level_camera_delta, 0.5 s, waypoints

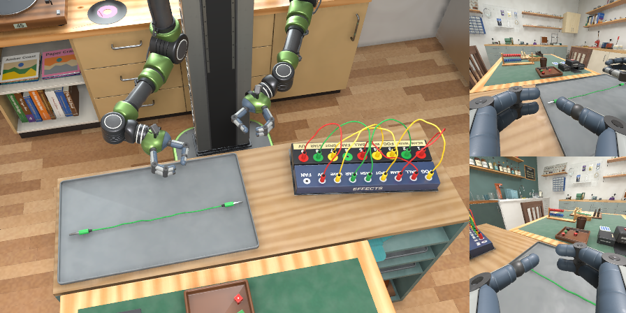R -162 1104 761, 66 16 -73, -73 -8 -68, 23, tips 0 -20 129, 12 19 131, -12 20 131. L 47 1105 891, -16 14 -98, -98 6 17, 22, tips 0 20 130, 12 -19 130, -12 -19 131. Base. Camera 1269, 0 81 59, 100 0 0

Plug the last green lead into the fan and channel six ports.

R501499502499500500499t500500500i500500500m500500501 L501499502500500500501t500501500i500500500m500500500 B502499489
